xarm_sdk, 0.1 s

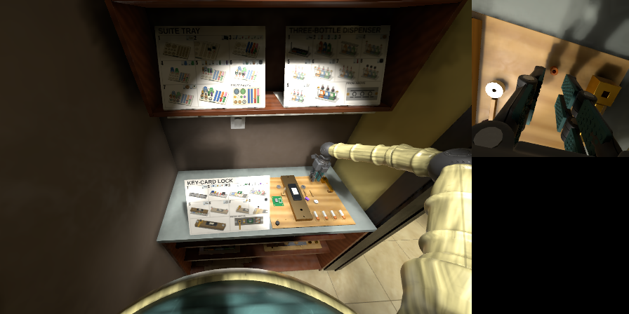R 812 -561 65, 0 1 -100, 0 -100 -1, 26. Base. Camera 134 -6 847, 76 -3 -65, -5 -100 0
arm.set_servo_cartesian([811.6, -561.3, 65.3, -179.6, -0.1, 0.0])
arm.set_gripper_position(196)
base.move(0.0, 0.0, 0.0)

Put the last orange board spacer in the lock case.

arm.set_servo_cartesian([812.0, -562.1, 60.4, -180.0, -0.2, 0.0])
base.move(-0.1, 0.0, 0.0)
